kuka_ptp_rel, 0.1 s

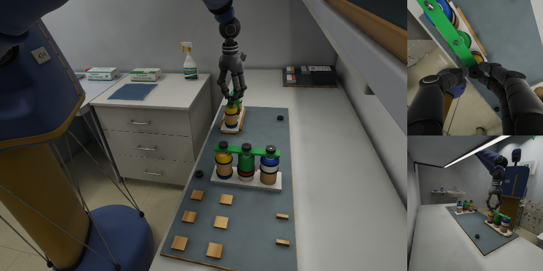R joints 115 14 -126 97 -58 21 -128, 785 -8 172, 0 -1 -100, 49 -87 1, 18, tips 0 -24 177, 15 16 178, -15 16 177. Torso joints 704. Camera 561 -896 600, 9 82 -56, 98 -16 -8

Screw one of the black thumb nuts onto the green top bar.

PTP_REL {A1 -0.24, A2 0.06, A3 0.08, A4 -0.07, A5 -0.05, A6 -0.16, A7 0.72}
GRIP(3.4)
SET_thumb({thumb_x 0.0, thumb_y 1.7, thumb_z -0.8})
SET_index({index_x 0.0, index_y -1.5, index_z -1.1})
SET_middle({middle_x 0.0, middle_y -1.6, middle_z -0.5})
